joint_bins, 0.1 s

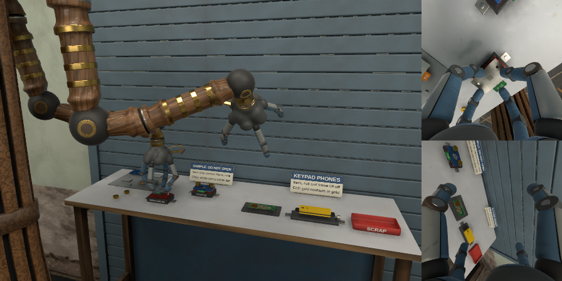R joints 38 -3 2 113 48 -84 -1, 609 -421 350, 73 34 -59, 64 -63 43, 195, tips 0 -110 179, 109 0 179, 0 109 179, -109 0 179. L joints -14 6 -22 80 2 -85 149, 498 -31 65, 0 0 -100, 40 -92 0, 60, tips 0 38 176, 35 1 178, 1 -41 177, -37 2 178. Torso joints 705. Base. Camera -328 -1056 571, 73 65 -23, 66 -75 0

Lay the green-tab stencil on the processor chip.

128 128 128 128 128 128 128 255 128 128 128 128 128 128 128 128 128 128 128 128 128 128 128 128 128 128 128 58 128 128 128 128 128 128 128 128 128 128 128 128 128 128 128 128
